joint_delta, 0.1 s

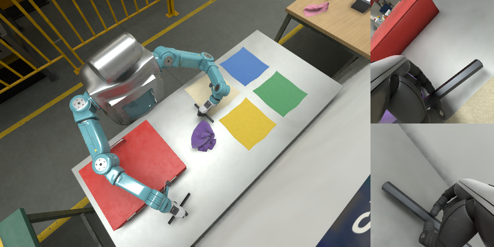R joints 89 17 -76 43 -113 50 -169, 747 -170 24, 0 0 -100, 96 28 0, 3, tips 18 33 106, 19 58 107, 6 45 63. L joints 26 57 -10 114 95 -89 -59, 404 290 24, 0 0 -100, 0 100 0, 3, tips 18 -33 107, 18 -57 108, 6 -45 63. Torso joints 210. Base. Camera 742 -74 1039, -33 21 -92, 62 79 -4

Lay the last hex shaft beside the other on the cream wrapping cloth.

R502495497505495503512497t500504497i501496498m500500500 L464518531514505521517497t500496497i501507496m500500500
